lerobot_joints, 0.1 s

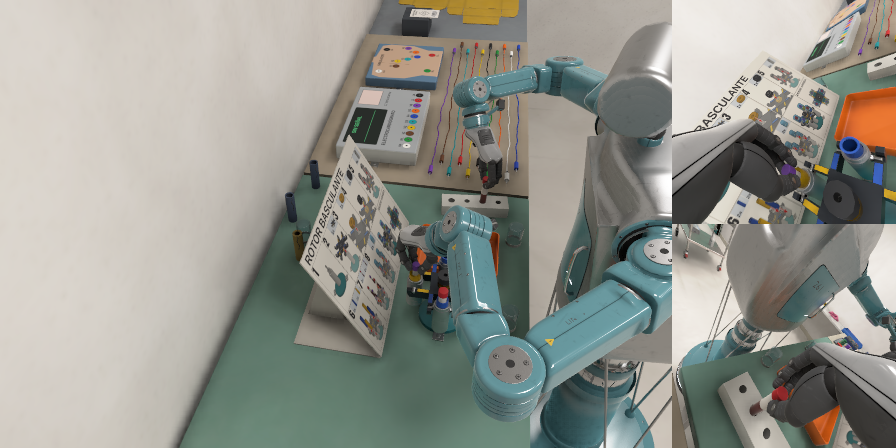R joints 51 69 -44 119 114 -86 -74, 333 -257 106, -2 3 -100, -46 89 4, 16, tips 15 31 124, 24 61 125, 6 62 125. L joints 90 50 -81 130 56 -69 51, 459 113 151, 4 -2 -100, -84 53 -5, 8, tips 16 -33 124, 24 -56 125, 7 -57 125. Torso joints 270. Base. Camera 376 916 1020, 22 -70 -68, -97 -25 -6
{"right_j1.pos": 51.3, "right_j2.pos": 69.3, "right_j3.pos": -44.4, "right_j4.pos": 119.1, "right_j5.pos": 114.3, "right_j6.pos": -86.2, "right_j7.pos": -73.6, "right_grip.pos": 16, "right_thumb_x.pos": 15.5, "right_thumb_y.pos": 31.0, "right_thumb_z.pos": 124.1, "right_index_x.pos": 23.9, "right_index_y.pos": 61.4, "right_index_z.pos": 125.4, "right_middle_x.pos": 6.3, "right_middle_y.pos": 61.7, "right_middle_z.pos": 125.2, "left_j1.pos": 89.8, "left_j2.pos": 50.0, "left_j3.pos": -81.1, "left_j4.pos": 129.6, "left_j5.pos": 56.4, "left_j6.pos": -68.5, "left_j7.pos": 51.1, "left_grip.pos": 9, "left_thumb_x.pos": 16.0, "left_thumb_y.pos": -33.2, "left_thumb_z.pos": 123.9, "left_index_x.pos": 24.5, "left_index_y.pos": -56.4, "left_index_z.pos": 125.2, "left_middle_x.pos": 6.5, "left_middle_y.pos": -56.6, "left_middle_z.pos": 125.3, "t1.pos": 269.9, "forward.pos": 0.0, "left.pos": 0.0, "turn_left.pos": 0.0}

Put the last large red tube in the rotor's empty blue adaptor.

{"right_j1.pos": 51.3, "right_j2.pos": 69.3, "right_j3.pos": -44.4, "right_j4.pos": 119.1, "right_j5.pos": 114.3, "right_j6.pos": -86.2, "right_j7.pos": -73.6, "right_grip.pos": 10, "right_thumb_x.pos": 15.4, "right_thumb_y.pos": 32.5, "right_thumb_z.pos": 124.1, "right_index_x.pos": 23.9, "right_index_y.pos": 56.5, "right_index_z.pos": 125.4, "right_middle_x.pos": 6.8, "right_middle_y.pos": 59.2, "right_middle_z.pos": 125.2, "left_j1.pos": 90.0, "left_j2.pos": 49.9, "left_j3.pos": -80.9, "left_j4.pos": 129.6, "left_j5.pos": 56.6, "left_j6.pos": -68.7, "left_j7.pos": 51.1, "left_grip.pos": 11, "left_thumb_x.pos": 16.0, "left_thumb_y.pos": -31.7, "left_thumb_z.pos": 123.9, "left_index_x.pos": 24.5, "left_index_y.pos": -58.0, "left_index_z.pos": 125.3, "left_middle_x.pos": 6.5, "left_middle_y.pos": -57.2, "left_middle_z.pos": 125.1, "t1.pos": 269.9, "forward.pos": 0.0, "left.pos": 0.0, "turn_left.pos": 0.0}
